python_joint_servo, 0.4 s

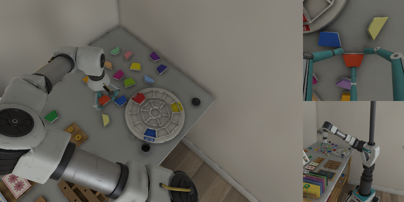R joints 138 23 101 102 -120 -61 -109, 205 -665 21, 0 0 -100, 100 -8 0, 57, tips 0 -35 200, 30 18 200, -30 18 200. Torso joints 193. Base. Camera 178 -226 818, -20 -42 -88, -95 30 7
arm.servo_j([2.403, 0.401, 1.764, 1.776, -2.102, -1.064, -1.905])
arm.gripper.move(0.057)
arm.move_thumb(0.000, -0.035, 0.200)
arm.move_index(0.030, 0.018, 0.200)
arm.move_middle(-0.030, 0.018, 0.200)
torso.move(0.193)
base.move(0.000, 0.000, 0.000)

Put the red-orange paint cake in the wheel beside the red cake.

arm.servo_j([2.399, 0.406, 1.771, 1.777, -2.095, -1.056, -1.910])
arm.gripper.move(0.050)
arm.move_thumb(0.000, -0.030, 0.200)
arm.move_index(0.025, 0.015, 0.200)
arm.move_middle(-0.025, 0.015, 0.200)
